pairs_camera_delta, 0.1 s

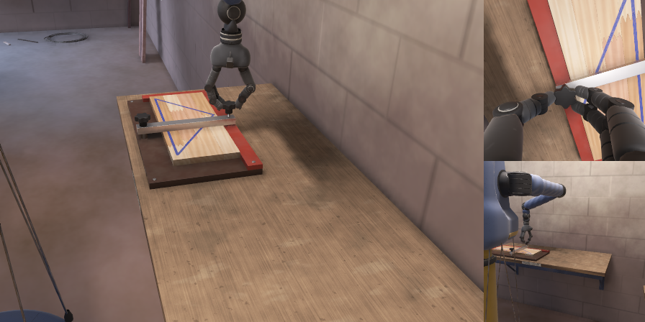R -36 -173 1474, -3 88 48, -100 -6 4, 30, tips 0 -27 176, 15 28 178, -15 24 177. Base. Camera 1475, 2 -88 -48

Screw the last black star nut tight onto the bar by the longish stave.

position x=+0 y=+2 z=+0 rotation rx=-0.1 ry=+0.0 rz=+0.0 grip=-15 thumb thumb_x=+0 thumb_y=+21 thumb_z=-8 index index_x=+0 index_y=-21 index_z=-7 middle middle_x=+0 middle_y=-12 middle_z=-4 | base forward=+0 left=+0 turn_left=+0.0
